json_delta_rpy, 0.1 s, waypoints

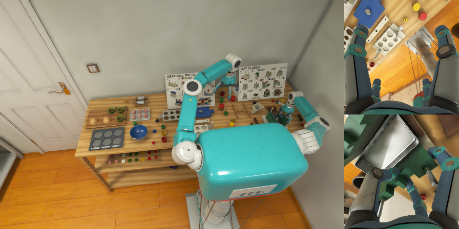R 463 -577 80, -3 -2 -100, -1 -100 2, 13, tips 0 -13 123, 60 0 122, 0 13 123, -61 0 122. L 468 -56 418, 0 0 -100, 0 -100 0, 126, tips 0 73 123, 73 0 123, 0 -73 123, -73 0 123. Base. Camera -356 347 1211, 65 -5 -76, -11 -99 -4

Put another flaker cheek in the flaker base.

{"right": {"position": {"x": 0.3, "y": 0.1, "z": -0.1}, "rotation": {"roll": -0.6, "pitch": -0.2, "yaw": 0.0}, "grip": 0.00, "thumb": {"thumb_x": 0.0, "thumb_y": 2.0, "thumb_z": -2.7}, "index": {"index_x": -15.0, "index_y": -2.0, "index_z": 0.5}, "middle": {"middle_x": -1.0, "middle_y": -7.0, "middle_z": -5.7}, "ring": {"ring_x": 15.0, "ring_y": -2.5, "ring_z": 1.0}}, "left": {"position": {"x": -0.1, "y": 0.0, "z": 0.5}, "rotation": {"roll": -0.1, "pitch": 0.0, "yaw": 0.0}}, "base": {"forward": 0.2, "left": -0.1, "turn_left": 0.1}}
